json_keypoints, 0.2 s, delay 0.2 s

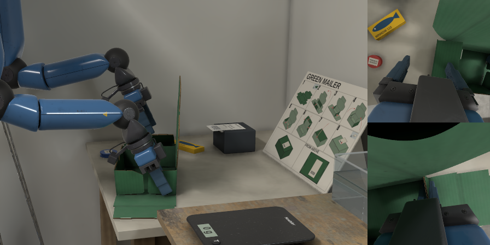R 507 -127 871, 46 -5 -89, -11 -99 0, 7. L 482 153 968, 43 -5 -90, -11 -99 0, 94. Base. Camera 398 -1513 1379, 11 97 -23, 99 -11 0
{"right": {"points": [452.2, -121.3, 977.1, 508.6, -114.1, 870.6, 505.7, -140.6, 870.5]}, "left": {"points": [430.9, 158.9, 1076.0, 475.8, 96.4, 967.8, 488.3, 209.4, 967.4]}, "base": [0.0, 0.0, 0.000]}

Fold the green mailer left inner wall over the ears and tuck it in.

{"right": {"points": [454.3, -121.7, 969.1, 508.0, -117.3, 861.4, 505.9, -137.2, 861.4]}, "left": {"points": [423.8, 169.3, 1054.4, 474.9, 83.2, 967.1, 486.8, 193.3, 939.9]}, "base": [0.0, -0.1, 0.000]}
